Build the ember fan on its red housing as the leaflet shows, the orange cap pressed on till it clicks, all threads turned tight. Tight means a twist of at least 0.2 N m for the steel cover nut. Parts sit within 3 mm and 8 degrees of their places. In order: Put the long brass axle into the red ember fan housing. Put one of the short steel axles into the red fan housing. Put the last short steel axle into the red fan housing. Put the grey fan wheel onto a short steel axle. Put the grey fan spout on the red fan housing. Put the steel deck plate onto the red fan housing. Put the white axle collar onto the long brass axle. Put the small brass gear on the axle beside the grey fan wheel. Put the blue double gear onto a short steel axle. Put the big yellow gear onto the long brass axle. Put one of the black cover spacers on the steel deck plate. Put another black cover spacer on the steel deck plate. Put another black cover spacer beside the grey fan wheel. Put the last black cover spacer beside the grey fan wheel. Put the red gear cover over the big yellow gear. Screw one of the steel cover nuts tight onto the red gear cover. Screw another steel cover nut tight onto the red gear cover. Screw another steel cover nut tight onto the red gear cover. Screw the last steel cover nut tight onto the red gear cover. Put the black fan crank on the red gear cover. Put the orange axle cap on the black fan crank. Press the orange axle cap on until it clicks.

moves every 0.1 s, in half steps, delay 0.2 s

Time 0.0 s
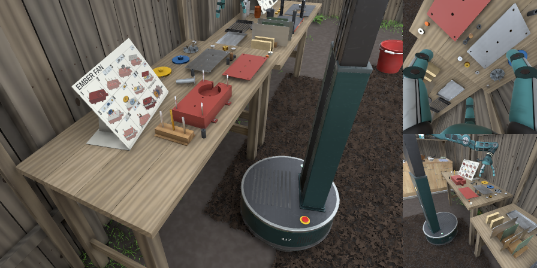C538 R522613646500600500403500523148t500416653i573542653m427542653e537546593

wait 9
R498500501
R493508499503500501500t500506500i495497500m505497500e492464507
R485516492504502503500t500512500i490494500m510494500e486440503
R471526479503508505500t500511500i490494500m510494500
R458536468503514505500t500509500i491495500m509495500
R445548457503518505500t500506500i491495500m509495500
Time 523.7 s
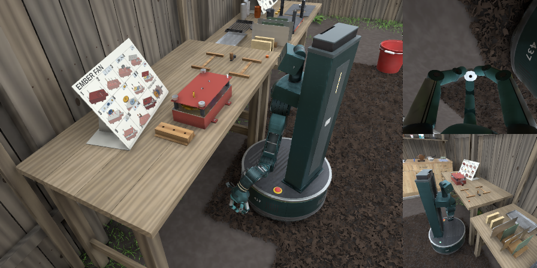C538 R529822481503599488598500520019t500483652i516509652m484509652e572796543

R545490406489474504500i484494492
R544490409489476504500i485494493
R540490420491480504500i485494493
R533490436493484504500i485494493
R523492456494488501500i485494492
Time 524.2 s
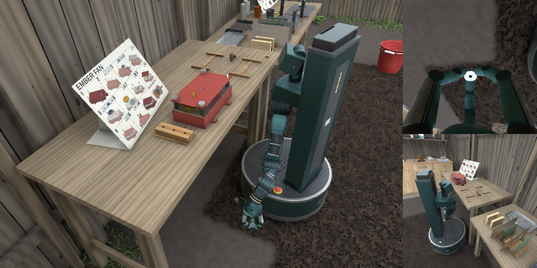C538 R541819456502598480591507541019t500483652i516509652m484509652e574792532

R513496473496492501500i484494492
R505498487i484494492
Ri485494493
R500498500i485494493
Ri484494492
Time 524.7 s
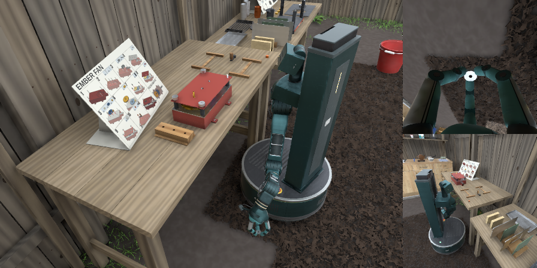C538 R544819449502597478588509547019t500483652i516509652m484509652e575790529

Ri484494492m517491490
Ri484494492
Ri484494492
R500494500i484494492
R500488500i484495492e500486498
R500480500i484495492e500478500
R500474500i484495492e500472500
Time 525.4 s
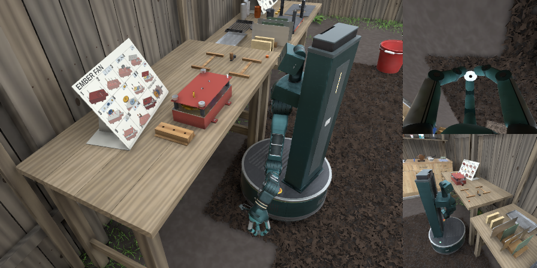C538 R544817449502597478588509547019t500483652i516509652m484509652e575789528

R500468502i484495492e500468500
R500460500i484495492e500460500
R500456500i484495492e500456498
R500450500i484495493e499454496
R500448500i484495493e499454496
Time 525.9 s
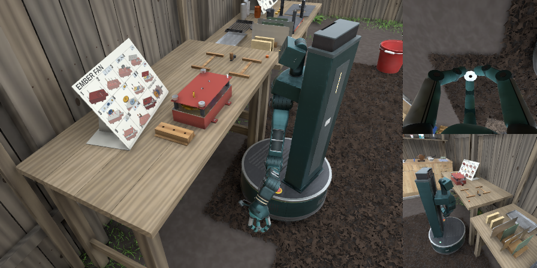C538 R544808449502597478588509547019t500483652i516509652m484509652e575779528

R500450500i484495492e499454496
R500454500i484495492e500456498
R500456500i484495492e500456498
R500458500i484495492e500456500
R500456500i484495492e500456498
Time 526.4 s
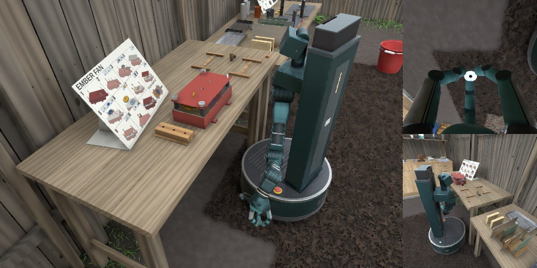C538 R544795449502597478588509547019t500483652i516509652m484509652e575767528

R500458500i484495492m517491491e500458500
R500456500i484495492m517491491e500458498
R500458500i484495492m517491491e500458500
R500460500i484495492e500458500
R500458500i484495492e500458500
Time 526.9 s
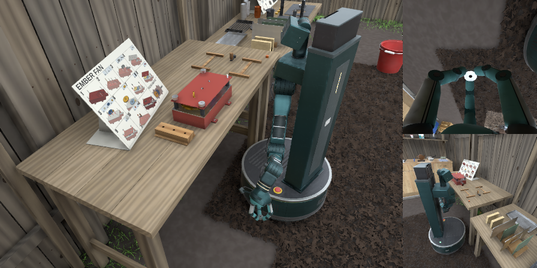C538 R544783449502597478588509547019t500483652i516509652m484509652e575756528

R500458500i484495492e500458500
R500458500i484495492e500458500
R500460502i484495492e500458500
R500456500i484495492e500456498
R500456500i484495492e500456498
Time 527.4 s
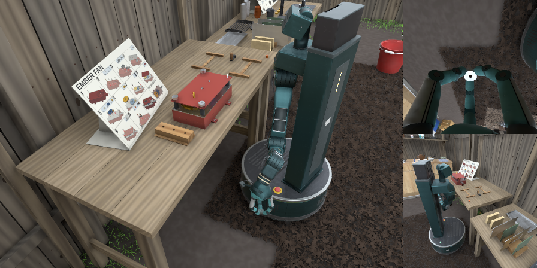C538 R544772449502597478588509547019t500483652i516509652m484509652e575745528

R500458500i484495492e500458500
R500460500i484495492e500458500
R500456500t499510495i484495492e500456498
R500456500i484495492e500456500
R500454500i484495492m517491490e500456500
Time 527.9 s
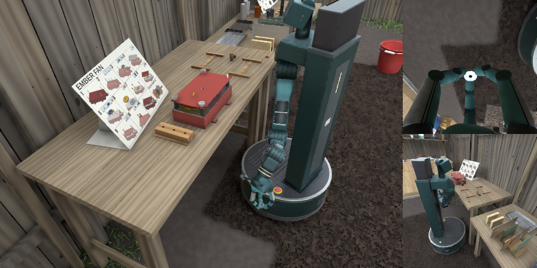C538 R544761449502597478588509547019t500483652i516509652m484509652e575734528

R500458500t499511495i484495492e500456500
R500456500t499511495i484495492e500456500
R500456502t499511495i484495493e500456500
R500456500t499511495i484495493e500456500
R500456500i484495493e500456498
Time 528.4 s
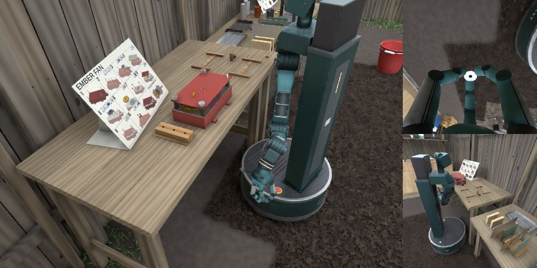C538 R544749449502597478588509547019t500483652i516509652m484509652e575722528

R500456500i484495492e500456498
R500456500i484495492e500456498
R500458500i484495492e500456500
R500456500i484495492e500456500
R500456502i484495492e500456500
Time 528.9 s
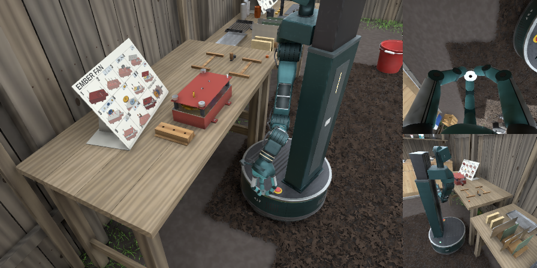C538 R544738449502597478588509547019t500483652i516509652m484509652e575710528

R500456500i484495492e500456500
R500456500t499510495i484495492e500456498
R500456500t499510495i484496492e500456498
R500458500i484496492e500458500
R500464500t499511495i484496493e500460502
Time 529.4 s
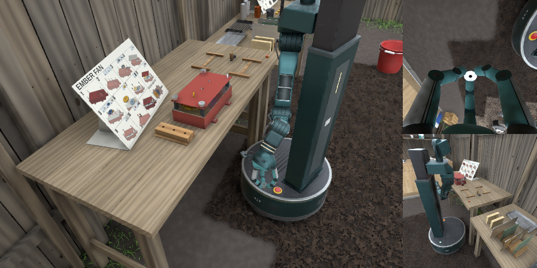C538 R544726449502597478588509547019t500483652i516509652m484509652e575699528

R500470500t499511495i484496493e501462504
R500478500t499511495i484496493e500470502
R500484502t499510495i484496492e500482500
R500490502t499510495i484496492e500492500
Rt499510495i484496492
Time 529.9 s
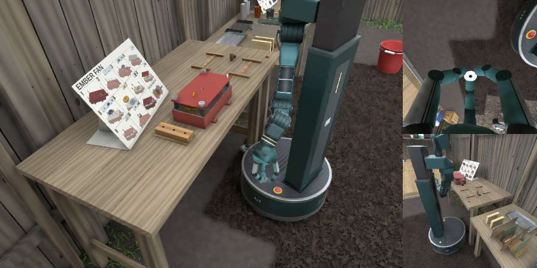C538 R544719449502597478588509547019t500483652i516509652m484509652e575690529

Rt499511495i484496493
Rt499511495i484496493
Rt499510495i484496493
Rt499510495i484496492
Rt499510495i484496492
R500494500i484496493
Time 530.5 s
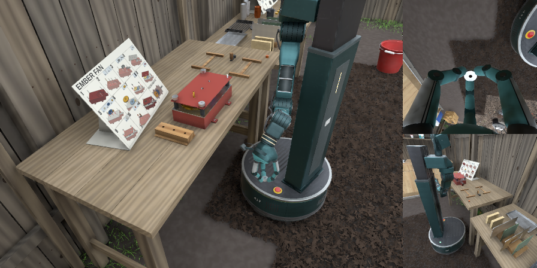C538 R544718449502597478588509547019t500483652i516509651m484509652e575690529

R500486500t499511495i484496493e500486498
R502480500i484496493e500478500
R502474500i484496493e500472500
R500470502i484496493e500468500
R500460500i484496493e500460500
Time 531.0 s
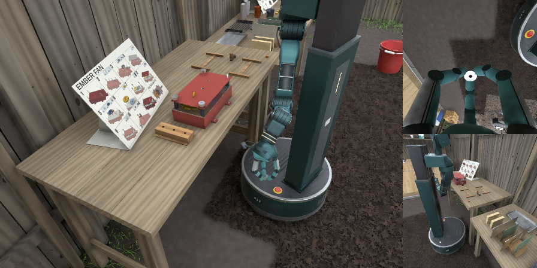C538 R544715449502597478588509547019t500483652i516509652m484509652e575686529

R500456500t499510495i484496492e500456498
R500450500t499510495i484496492e499454496
R500444500t499510495i484496492e499454494
R500450500i484496493e499456496
R500456500i484496493e500458498
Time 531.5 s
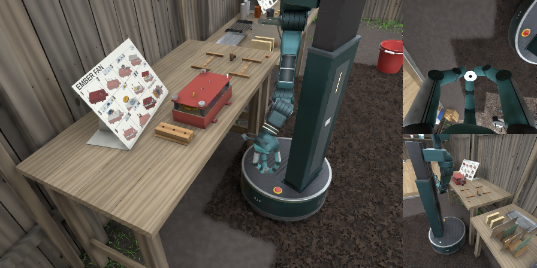C538 R544702449502597478588509547019t500483652i516509651m484509652e575675528

R500460502i484496493e500458500
R500458500i484496493e500456500
R500458500i484496493e500456500
R500456500i484496493e500456498
R500454500i484496493e500456498
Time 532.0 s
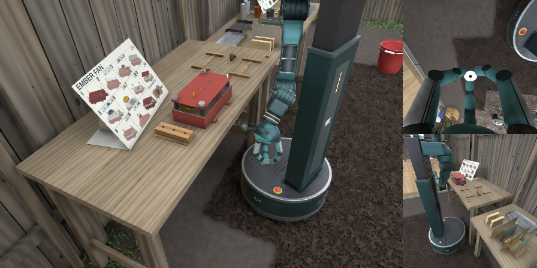C538 R544691449502597478588509547019t500483652i516509651m484509652e575663528

R500456500i484496493e500456500
R500456500i484496493e500456500
R500456502i484496493e500456498
R500456500i484496493e500456498
R500458500t499510496i484496493e500456500
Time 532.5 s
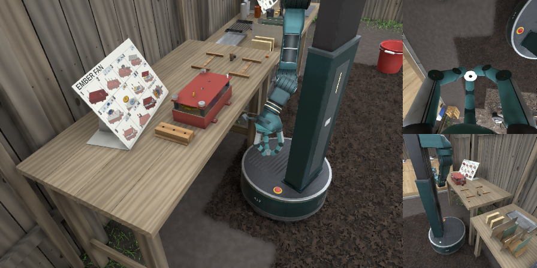C538 R544679449502597478588509547019t500483652i516509652m484509652e575652528

R500456500t499510496i484496493e500456500
R500456502t499510495i484496492e500456500
R500454500t499511495i484496492e500456498
R500456500t499511495i484496493e500456498
R500458500t499510495i484496493e500458500
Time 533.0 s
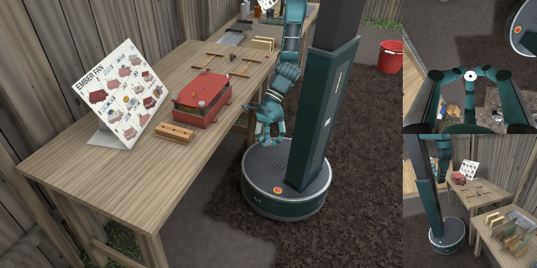C538 R544667449502597478588509547019t500483652i516509651m484509652e575640528

R500460500t499510495i484496493e500458500
R500458500t499510495i484496493e500458498
R500456500i484496493e500458498
R500458500i484496493e500458500
R500458502i484496493e500458500
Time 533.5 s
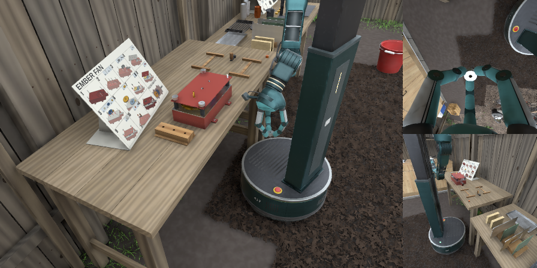C538 R544656449502597478588509547019t500483652i516509652m484509652e575629528

R500460502i484496493e500458500
R500458500i484496493e500458500
R500456500i484496493e500456498
R500456500i484496493e500456498
R500458500i484496493e500456500
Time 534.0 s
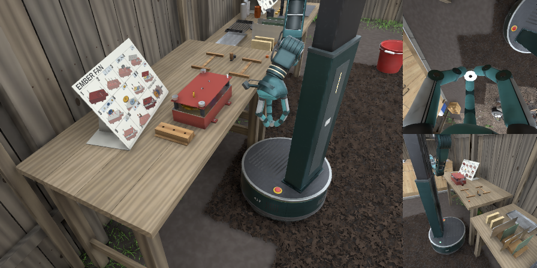C538 R544645449502597478588509547019t500483652i516509652m484509652e575618528

R500458500i484496493e500456500
R500456500i484496493e500456500
R500454500i484496493e500456498
R500456500i484496493e500458500
R500456502i484496493e500458500
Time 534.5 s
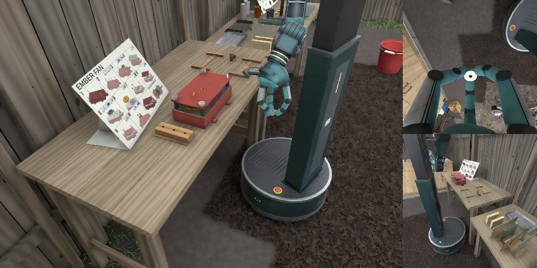C538 R544633449502597478588509547019t500483652i516509652m484509652e575606528

R500458502i484496493e500458500
R500458500i484496493e500458500
R502462500i484496493e500458500
R502468500i484496493e500460502
R500476500i484496493e500468502
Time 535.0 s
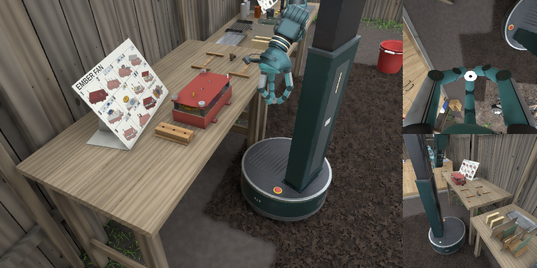C538 R544622449502597478588509547019t500483652i516509652m484509652e575595528

R500482500i484496493e500478500
R500488502i484496493e500488500
Ri484496493
Rt499510496i484496493
Rt499510496i484496493
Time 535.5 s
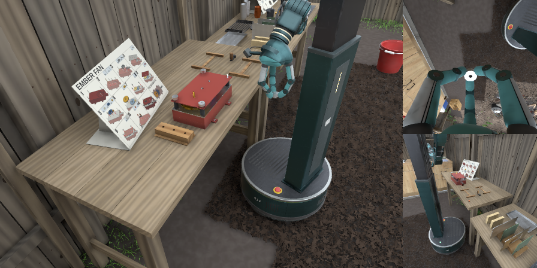C538 R544619449502597478588509547019t500483652i516509652m484509652e575590529

Ri484496493
Rt499510495i484496493
R498498502t499511495i484496493
R494500510502502500500t499511495i484496493
R489502523506502499500t499510495i484496493
